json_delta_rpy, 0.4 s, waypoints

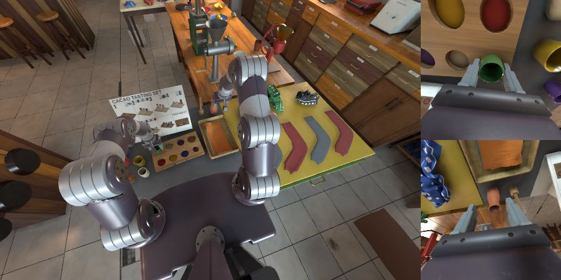R 588 -261 190, 35 -1 -94, 1 100 0, 65. L 474 186 45, 1 0 -100, 1 100 0, 49. Base. Camera 7 -20 845, 47 -14 -87, -30 -96 0

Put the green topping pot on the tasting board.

{"right": {"position": {"x": -0.3, "y": 0.1, "z": 0.3}}, "left": {"position": {"x": -0.2, "y": -0.4, "z": 0.1}, "grip": 0.68}}
